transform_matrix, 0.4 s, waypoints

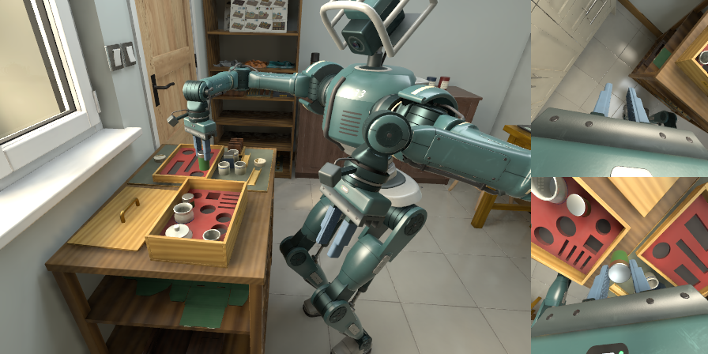R 494 -208 166, -1 0 -100, 42 -91 0, 35. L 387 378 231, 34 0 -94, -1 -100 -1, 26. Base. Camera 638 694 578, -33 -81 -49, -93 37 1
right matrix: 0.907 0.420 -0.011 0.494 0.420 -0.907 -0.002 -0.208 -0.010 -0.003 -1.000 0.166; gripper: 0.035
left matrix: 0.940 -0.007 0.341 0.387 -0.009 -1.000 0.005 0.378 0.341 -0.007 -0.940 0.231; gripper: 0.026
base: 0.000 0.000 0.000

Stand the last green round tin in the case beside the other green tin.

right matrix: 0.905 0.426 -0.003 0.535 0.426 -0.905 0.000 -0.160 -0.003 -0.001 -1.000 0.131; gripper: 0.026
left matrix: 0.941 -0.006 0.338 0.386 -0.008 -1.000 0.004 0.378 0.338 -0.006 -0.941 0.232
